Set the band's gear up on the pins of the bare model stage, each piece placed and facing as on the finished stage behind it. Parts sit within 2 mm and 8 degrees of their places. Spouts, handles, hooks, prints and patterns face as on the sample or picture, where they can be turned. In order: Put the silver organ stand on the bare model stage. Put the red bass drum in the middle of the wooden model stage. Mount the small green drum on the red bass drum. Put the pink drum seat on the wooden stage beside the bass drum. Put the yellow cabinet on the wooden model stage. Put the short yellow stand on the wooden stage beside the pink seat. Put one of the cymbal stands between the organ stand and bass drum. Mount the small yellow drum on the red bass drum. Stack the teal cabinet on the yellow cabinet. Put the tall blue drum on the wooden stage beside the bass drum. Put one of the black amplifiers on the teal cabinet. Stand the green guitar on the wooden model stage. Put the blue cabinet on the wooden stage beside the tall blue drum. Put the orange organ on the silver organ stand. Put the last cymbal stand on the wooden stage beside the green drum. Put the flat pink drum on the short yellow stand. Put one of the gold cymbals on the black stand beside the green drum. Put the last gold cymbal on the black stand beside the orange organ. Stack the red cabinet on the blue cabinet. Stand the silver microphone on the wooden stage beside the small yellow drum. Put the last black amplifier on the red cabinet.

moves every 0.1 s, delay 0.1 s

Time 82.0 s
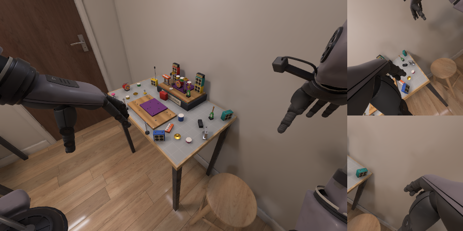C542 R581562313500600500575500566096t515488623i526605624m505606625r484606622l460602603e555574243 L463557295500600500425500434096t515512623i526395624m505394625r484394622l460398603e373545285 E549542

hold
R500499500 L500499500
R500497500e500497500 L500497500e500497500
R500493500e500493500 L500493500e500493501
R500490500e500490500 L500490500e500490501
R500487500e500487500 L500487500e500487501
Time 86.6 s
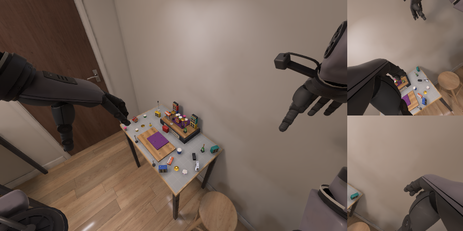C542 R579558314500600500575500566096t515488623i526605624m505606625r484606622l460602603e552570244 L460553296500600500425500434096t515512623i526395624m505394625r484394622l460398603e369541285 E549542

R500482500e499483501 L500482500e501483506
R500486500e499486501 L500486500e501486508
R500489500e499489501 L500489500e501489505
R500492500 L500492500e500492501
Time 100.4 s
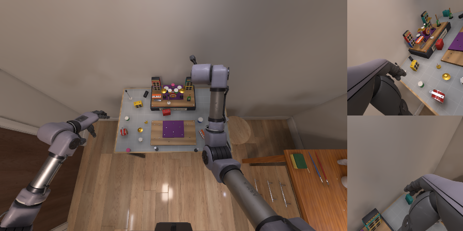C569 R547647358482590539593503536096t515488623i526605624m505606625r484606622l460602603e548635254 L408669299500600500463500407096t515512623i526395624m505394625r484394622l460398603e384621196 E500569

R557515468517502469500
R550510461515499468500
R540504457513495467500
R531497454510491465500
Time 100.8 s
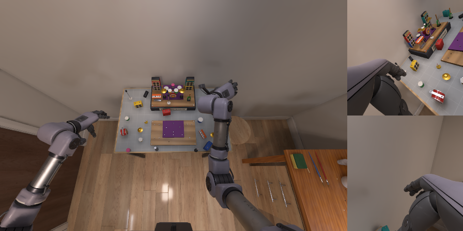C569 R573653346519577561585456528096t515488623i526605624m505606625r484606622l460602603e553648229 L408669299500600500463500407096t515512623i526395624m505394625r484394622l460398603e384621196 E500569

R520490456510487465500
R509480466513481467500
R498473482516474472500
R489471496516467477500
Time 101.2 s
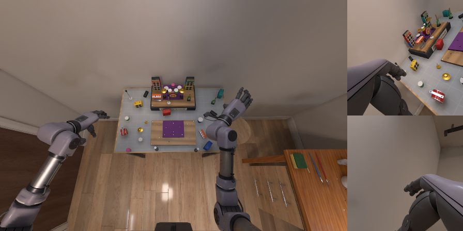C569 R583648329537550578548418530096t515488623i526605624m505606625r484606622l460602603e560652201 L408669299500600500463500407096t515512623i526395624m505394625r484394622l460398603e384621196 E500569

R482477504511463483500
R478488502503460486500
R479502497494462489500e550488498
R483513492487465489500e546485500
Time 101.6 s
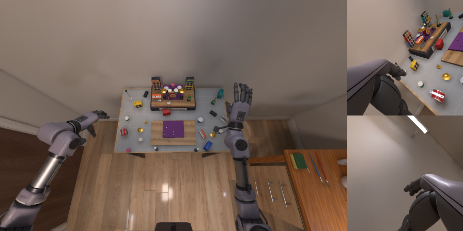C569 R575638328501531595507405530096t515488623i526605624m505606625r484606622l460602603e581650193 L408669299500600500463500407096t515512623i526395624m505394625r484394622l460398603e384621196 E500569

R490523488481470490500e544484501
R499528484476475490500
R508532480473480489500
R516531479472487489500
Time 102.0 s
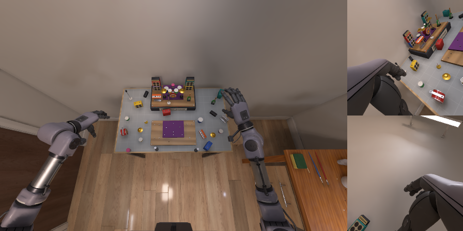C569 R569648322467556576474417550096t515488623i526605624m505606625r484606622l460602603e599643194 L408669299500600500463500407096t515512623i526395624m505394625r484394622l460398603e384622196 E500569

R524529478471492489500
R529525479472497489500
R532521480475501488500
R533517481477503488500
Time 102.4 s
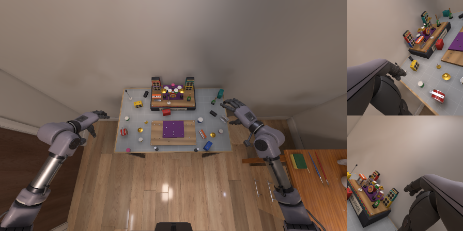C569 R578662312471586542455449573096t515488623i526605624m505606625r484606622l460602603e614634194 L408669299500600500463500407096t515512623i526395624m505394625r484394622l460398603e384622196 E500569

R533512484480505489500
R532508486482506489500
R528505487486507491500
R524503489489507492500
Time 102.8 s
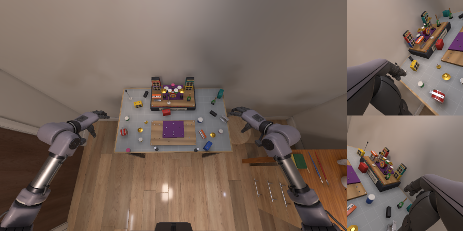C569 R593668304488598514455482587096t515488623i526605624m505606625r484606622l460602603e623627196 L408669299500600500463500407096t515512623i526395624m505394625r484394622l460398603e384622196 E500569

R521502491491506493500
R515500495494504495500
R510500496496502496500
R504500498498501498500
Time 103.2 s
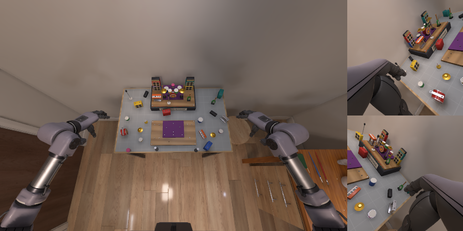C569 R603669299498600502462498592096t515488623i526605624m505606625r484606622l460602603e627622196 L408669299500600500463500407096t515512623i526395624m505394625r484394622l460398603e384622196 E500569

hold
hold
hold
Rm500493500r500499500
Rm500467494r502480501l502492504
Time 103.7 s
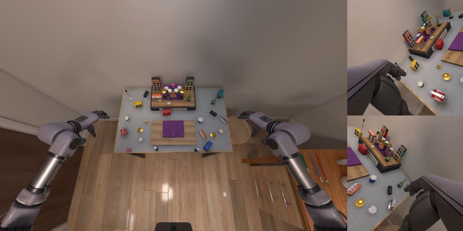C569 R604669299500600500463500593096t515488623i526605624m505606625r484606622l460602603e627622196 L408669299500600500463500407096t515512623i526395624m505394625r484394622l460398603e384622196 E500569

Rm500445473r504448487l508464505
Ri500499500m500451457r505439457l512440485
Rm500475462r502461448l510449457
Rm500493480r500488463l504476456
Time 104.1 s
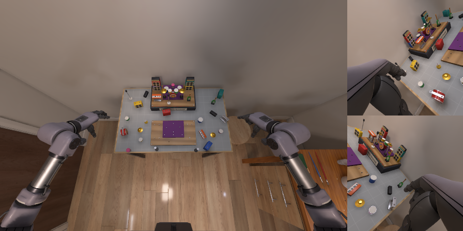C569 R604669299500600500463500593073t515488623i526604625m505546590r489543592l472548598e627622196 L408669299500600500463500407096t515512623i526395624m505394625r484394622l460398603e384622196 E500569

Rm500498493
Rm500499495r500500495l500501491
R500502502t500501500i499494501m500500496l500501496
R499512510500498500500t500505501i499491501
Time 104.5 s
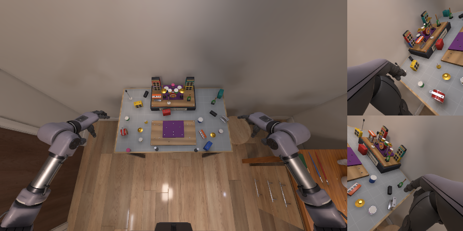C569 R604669299500600500462500593071t515488623i526604625m505543576r489540567l473537561e627622196 L408669299500600500463500407096t515512623i526395624m505394625r484394622l460398603e384622196 E500569

R496524520500496500500t500508501i499489501
R493535528500494500500t500510501i499490500
R492539532500493500500t500510500i499490500
R492540533500493500500t500510500i500495500
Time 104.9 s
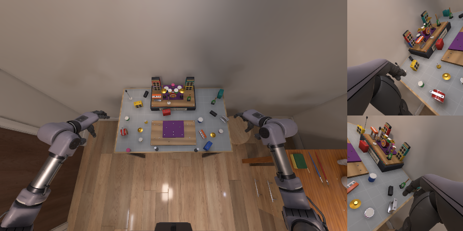C569 R602680308500600500456500590054t515498624i524590626m505543574r489540566l473538560e614635204 L408669299500600500463500407096t515512623i526395624m505394625r484394622l460398603e384622196 E500569

R491542534501493500500t500505500i500496500
R492540533501493499500t500506500
R494538531500493499500t500507500i500493500r500500499l500500499
R494532527500495499500t500501500i500499500r500501500l500500499
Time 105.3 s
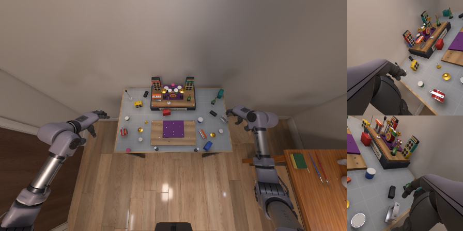C569 R598698322499600500447500585042t515507624i524584626m505543574r489540566l473538560e597643222 L408669299500600500463500407096t515512623i526395624m505394625r484394622l460398603e384622196 E500569

R496523519500496499500t500501500i500499500l500500501
R498513509t499499500i500503500l500500501
hold
hold
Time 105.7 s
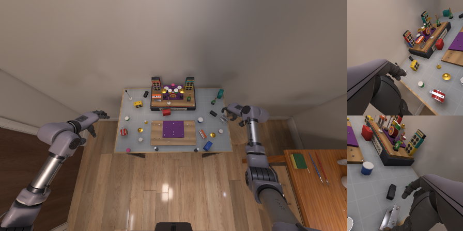C569 R597706329500600500443500582040t515509624i524583626m505543574r489541566l473538560e590641236 L408669299500600500463500407096t515512623i526395624m505394625r484394622l460398603e384622196 E500569

hold
hold
Rt501500500
R501507500
R501521500501501500500
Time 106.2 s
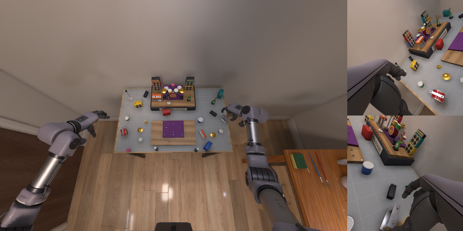C569 R597706329500600500443500582040t515508624i524584626m505543574r489541566l473538560e590641235 L408669299500600500463500407096t515512623i526395624m505394625r484394622l460398603e384622196 E500569

R500526500t500503500i500496500
R500523499t500504500i500495500
R500514500i500495500
R499508500t500503500i500495500
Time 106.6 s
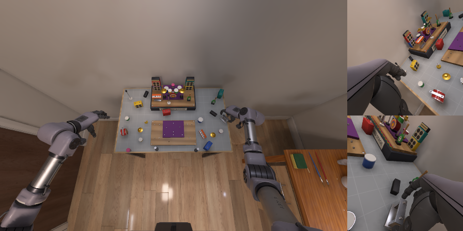C569 R597715329500600500444500583037t515511624i524581626m505543574r489541566l473538560e588641238 L408669299500600500463500407096t515512623i526395624m505394625r484394622l460398603e384622196 E500569

R500504500t500503500i500495500
R500502500t500503500i500495500
Rt500503500i500495500
Rt500504500i500495500
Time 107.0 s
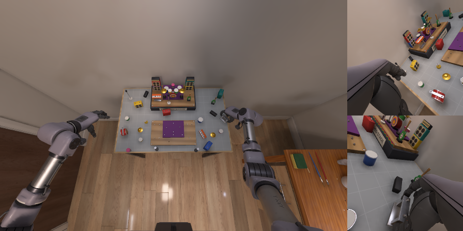C569 R597718329500600501444500583030t515514624i523575626m505543574r489541566l473538560e588640240 L408669299500600500463500407096t515512623i526395624m505394625r484394622l460398603e384622196 E500569

Rt499500500i500499500
Rt500505500i500495499m500500499r500500499l500500499
Rt501510499i499491498m500500497r500500497l500500497
Rt501514498i499488497m500500497
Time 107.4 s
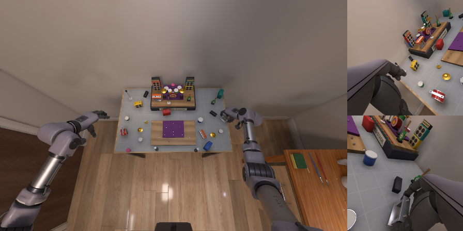C569 R597718329500600501444500583028t515515624i523573626m505544574r489541566l473538560e587640240 L408669299500600500463500407096t515512623i526395624m505394625r484394622l460398603e384622196 E500569

Rm500500497r500500497l500500497
R500495497500501500500t502514498i499486497m500500497r500500497
R499485491500502500500m500500497r500500497l500500498
R498479478499505500500m500500497r500500497l500500498
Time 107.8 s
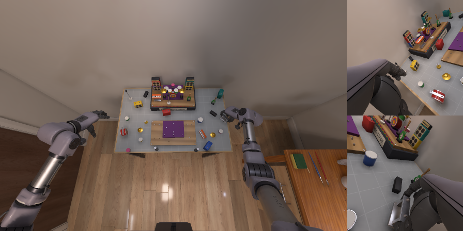C569 R597717329500600501444499583026t514517624i523572625m505544570r489541562l473538556e588641238 L408669299500600500463500407096t515512623i526395624m505394625r484394622l460398603e384622196 E500569

R495477464500509500500
R493480452500512500500m500500497r500501497l500501498
R493483447500513501500
R493487450500512501500m500500497r500501498l500501498
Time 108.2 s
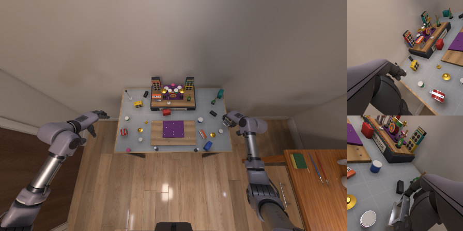C569 R595708315501600500454500589026t514516624i523572626m505544566r488541558l473538554e591646216 L408669299500600500463500407096t515512623i526395624m505394625r484394622l460398603e384622196 E500569

R494490457500510500500
R495493469500507500500t503514498m500501498r500501499l500501499
R498497486
hold
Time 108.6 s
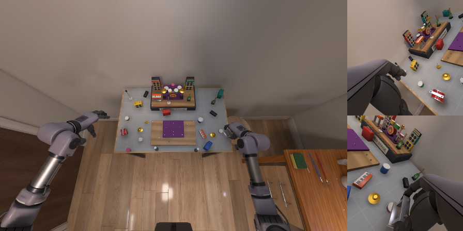C569 R593703297500600501468500595026t514516624i523572626m505544563r488542556l472539552e593646194 L408669299500600500463500407096t515512623i526395624m505394625r484394622l460398603e384622196 E500569

R500500501
hold
B500500502
B499499507
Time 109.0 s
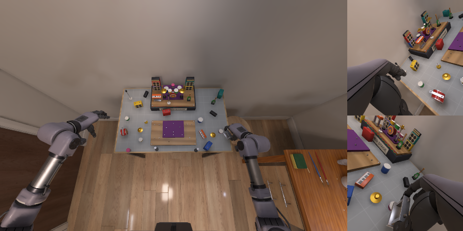C569 R592703296500600500468500595027t515516624i523572626m505545563r488543556l472540552e593646194 L408669299500600500463500407096t515512623i526395624m505394625r484394622l460398603e384622196 E500569

B498498515
B498497523
B497496531
B497495538
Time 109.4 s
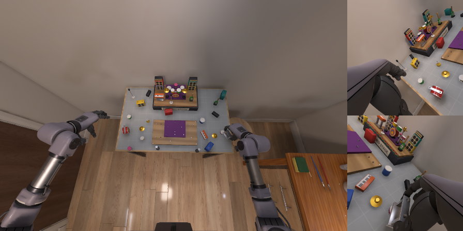C569 R592703297500600500467500594027t515516624i523572626m505545563r488543556l472540552e594646194 L407669298500600500464500407096t515512623i526395624m505394625r484394622l460398603e385622195 E500569

B496494546
B495494552
B494493559
B494492564
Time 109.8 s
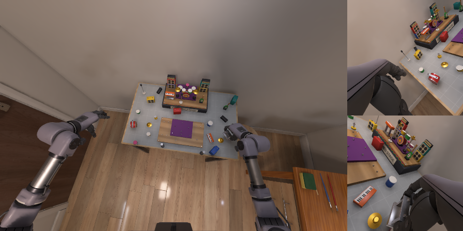C569 R586704304500600500465500594027t515516624i523572626m505545563r488543556l472540552e591647201 L402670300500600500466500406096t515512623i526395624m505394625r484394622l460398603e382623197 E500569

B494491570
B494491575
B493490578
B493490581
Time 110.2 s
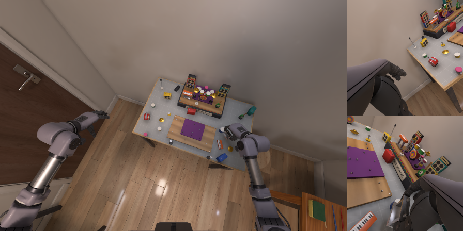C568 R582703301500600500465500594027t515516624i523572626m505545563r488543556l472540552e585646198 L397669298500600500465500406096t515512623i526395624m505394625r484394622l460398603e376621195 E500569

B493490582
B493489583
B492489586
B492489585
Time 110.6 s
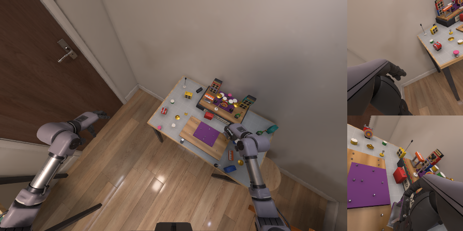C568 R581705304500600500465500594027t515516624i523572626m505545563r488543556l472540552e585648202 L396671301500600500465500406096t515512623i526395624m505394625r484394622l460398603e376624198 E500569

B493490583
B493490582
B493490581
B493490575
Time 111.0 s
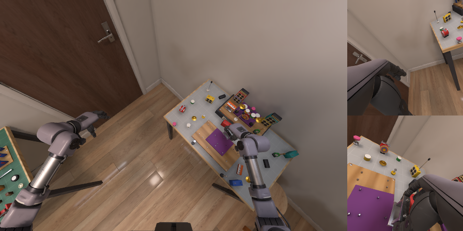C569 R584704301500600500465500594027t515516624i523572626m505545563r488543556l472540552e588647198 L399670298500600500465500406096t515512623i526395624m505394625r484394622l460398603e379623195 E500569

B493491572
B494492567
B495492563
B495493557
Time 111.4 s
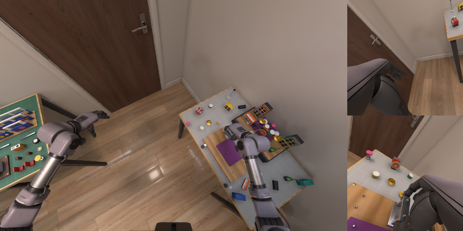C569 R584701299500600500466500594027t515516624i523572626m505545563r488543556l472540552e587643197 L399667297500600500465500406096t515512623i526395624m505394625r484394622l460398603e378619195 E500569

B495494551
B496495544
B497495536
B497496529
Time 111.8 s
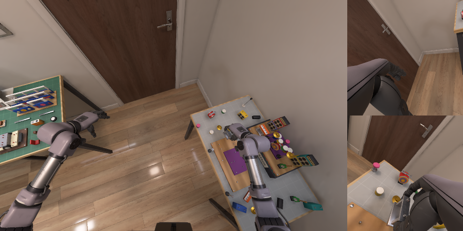C569 R584706301500600500468500595027t515516624i523572626m505545563r488543556l472540552e585649199 L399672303500600500463500407096t515512623i526395624m505394625r484394622l460398603e376624201 E500569

B498497522
B499499513
hold
hold
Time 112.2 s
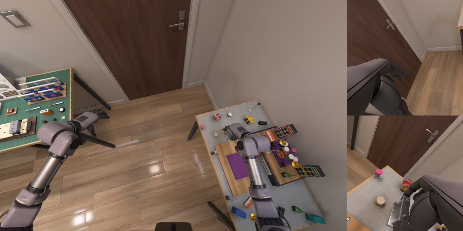C569 R585704295500600500469500595027t515516624i523572626m505545563r488543556l472540552e585647192 L400670299500600500462500408096t515512623i526395624m505394625r484394622l460398603e376623197 E500569

hold
R500500500
hold
hold
R497501483500504500500
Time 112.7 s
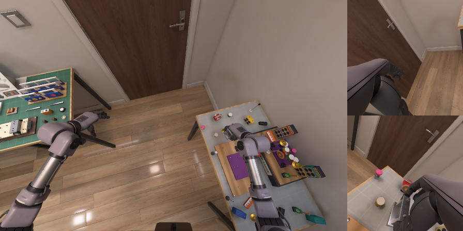C569 R585704294500600500469500595027t515516624i523572626m505545563r488543556l472540552e585647192 L400670299500600500462500408096t515512623i526395624m505394625r484394622l460398603e376623197 E500569

R495503465500508500500
R493509453500511500500
R493513455500512500500
R494517467500508500500
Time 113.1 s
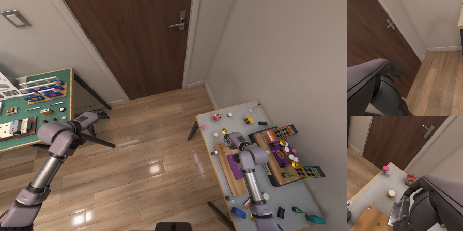C569 R583707280500600500481500598027t515516624i523572626m505545563r488543556l472540552e583645179 L400670299500600500462500408096t515512623i526395624m505394625r484394622l460398603e376623197 E500569

R497519482500504500500
R499513494
hold
hold
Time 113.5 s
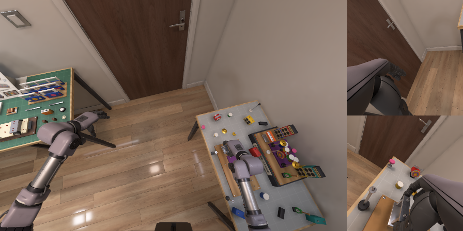C569 R581713272500600500487500599027t515516624i523572626m505545563r488543556l472540552e577644171 L400670299500600500462500408096t515512623i526395624m505394625r484394622l460398603e376623197 E500569

hold
R501500500500501500500
R501501498501503500500
R501503498501503499500
R500504499
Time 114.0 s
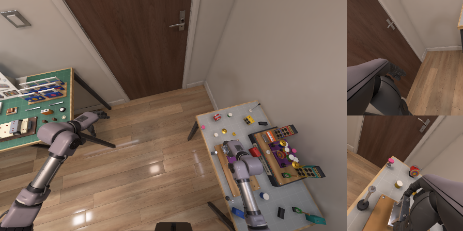C569 R582713272500600501489499599027t515516624i523572626m505545563r488543556l472540552e577644170 L400670299500600500462500408096t515512623i526395624m505394625r484394622l460398603e376623197 E500569

R500504500
R500504500
R500504500
R500503500
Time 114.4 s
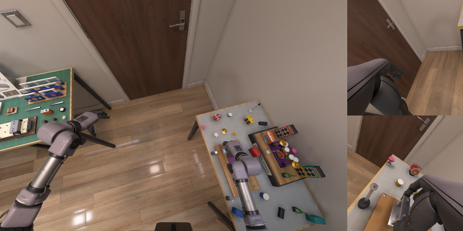C569 R582715272501600501490499599027t515516624i523572626m505545563r488543556l472540552e575645170 L400670299500600500462500408096t515512623i526395624m505394625r484394622l460398603e376623197 E500569

R500502500
R500501500
hold
hold
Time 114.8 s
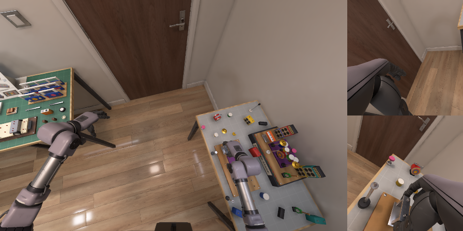C569 R582716272501600501490499599027t515516624i523572626m505545563r488543556l472540552e575645170 L400670299500600500462500408096t515512623i526395624m505394625r484394622l460398603e376623197 E500569

Rt502507499i500493499
Rt500499500i500499500
Ri500501500
hold
Rt500499500i500501500
Ri500501500
Rt500495500i500505500m500500501
Rt500493500i501509500m500499505r500498505l500499504
Ri501509500m500500506r500499505l501498505
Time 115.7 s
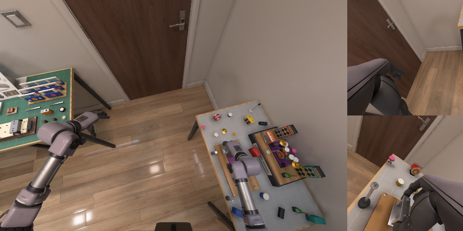C569 R582716272501600501490499599032t515513624i523575626m505545563r488543556l472540552e575645171 L400670299500600500462500408096t515512623i526395624m505394625r484394622l460398603e376623197 E500569

Rt500498500m500500506r500499505l500498505
Ri500502500m500500506r500499505l500499504
Rm500499505r500499504
Rr500499503
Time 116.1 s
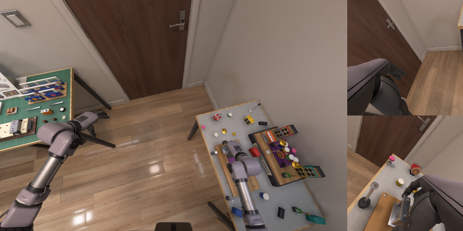C569 R582716272501600501490499599041t515508624i524584626m505544571r489541563l473537558e575645171 L400670299500600500462500408096t515512623i526395624m505394625r484394622l460398603e376623197 E500569

Rt500501500l500500501
Rr500500501
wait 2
R500488500
R500476500
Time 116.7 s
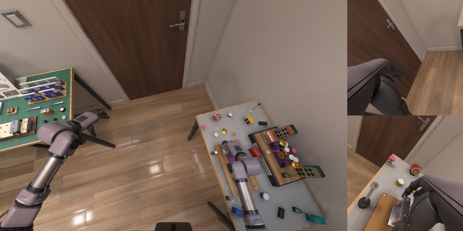C569 R582715272501600501490499599040t515509624i524584626m505543574r489540566l473537559e575645171 L400670299500600500462500408096t515512623i526395624m505394625r484394622l460398603e376623197 E500569

R501474500
R500478500
R500487500
R500495500
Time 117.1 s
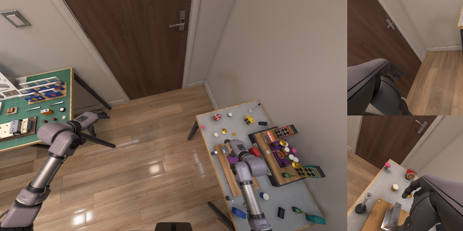C569 R582705272501600501490499599040t515509624i524584626m505543574r489540566l473537559e579642168 L400670299500600500462500408096t515512623i526395624m505394625r484394622l460398603e376623197 E500569

hold
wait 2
Rt500498500i500503500m500500504
Rt500491501i501509501m500502521
Rt500484500i502517500m500522542
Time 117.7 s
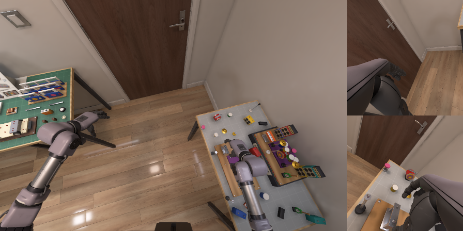C569 R582705272501600501490499599042t515507625i524586626m505543577r489540566l473537559e580642168 L400670299500600500462500408096t515512623i526395624m505394625r484394622l460398603e376623197 E500569

Rt501483499i502516499m500555544
Rt501489498i501510498m500553527
Rm500535507
Rm500516499
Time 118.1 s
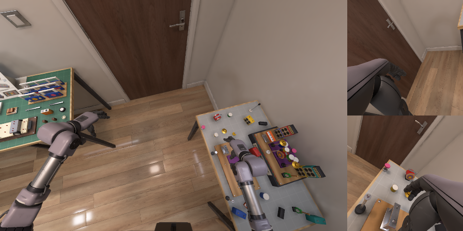C569 R582705272501600501490499599096t515489623i526605625m505595626r489540566l473537559e580642168 L400670299500600500462500408096t515512623i526395624m505394625r484394622l460398603e376623197 E500569

Rm500508499
R500499502t500501500i500498500m500499499
R499492510500498500500t500505501i499495501m500493500
R498486521500496500500t500508501i499493500m500490500
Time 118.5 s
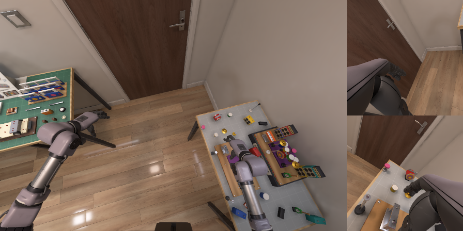C569 R582704272501600501490499599096t515489623i525601626m505603625r489540566l473537559e580642168 L400670299500600500462500408096t515512623i526395624m505394625r484394622l460398603e376623197 E500569

R496488537500493500500t499509501i499493499m500489500
R495495548500491501500t499510500m500489500
R494501554500490501500t500510500i499494499m500489500
R494504553499490500500t500511500i499493500m500490500
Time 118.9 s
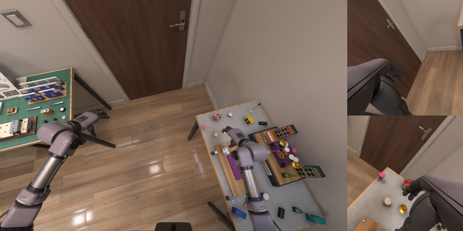C569 R580701289500600502479499598074t515501624i525592626m505589625r489540566l473537559e580647182 L400670299500600500462500408096t515512623i526395624m505394625r484394622l460398603e376623197 E500569

R493506554499490500500t500511500i499491500m500495500
R494506554500490500500t500504500i499495500m500495500
R495506552500490500500t500504500i500496500
R494506550500490500500t500503500i500495500
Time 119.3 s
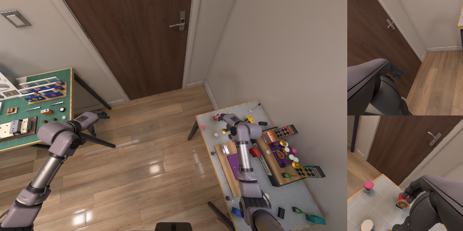C569 R578703312500600500464500593055t515511624i524583625m505580625r489540566l473537559e575651207 L400670299500600500462500408096t515512623i526395624m505394625r484394622l460398603e376623197 E500569

R495505541500492500500t500501500i500499500
R497504530500495500500t500505500i500498500m500497500r500500499l500500499
R498502515t500501500m500499500r500500501l500501500
R499500504501499500500t500502500i500498500m500499500r500500501
